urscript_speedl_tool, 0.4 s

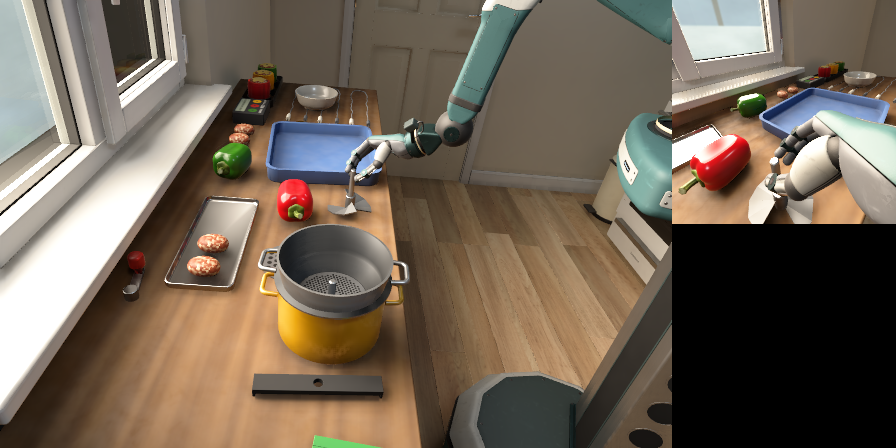R 80 488 942, -64 71 -31, -43 0 90, 23, tips 15 28 124, 21 66 125, 4 67 125. Base. Camera 583, 4 56 83, 100 -7 0

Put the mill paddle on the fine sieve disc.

speedl(in_tool([-0.001, 0.001, 0.003, 0.00, 0.00, 0.00]), a=5)
rq_move(214)
set_thumb([0.000, 0.008, -0.001])
set_index([0.000, -0.006, 0.001])
set_middle([0.000, -0.008, 0.000])
set_base([0.000, 0.000, 0.000])
